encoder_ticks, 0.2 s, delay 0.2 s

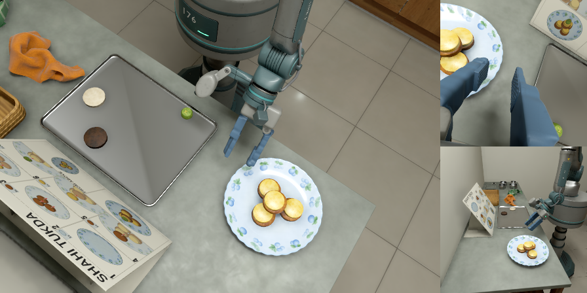R joints -54 42 131 -128 38 -16, 428 339 912, 67 10 -73, 24 -97 9, 42. Torso joints 262. Camera 761 487 1745, -36 -19 -91, -63 77 8
1436,2528,3535,586,2484,1871,42,262

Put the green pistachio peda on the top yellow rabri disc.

1465,2527,3632,656,2539,1977,42,262
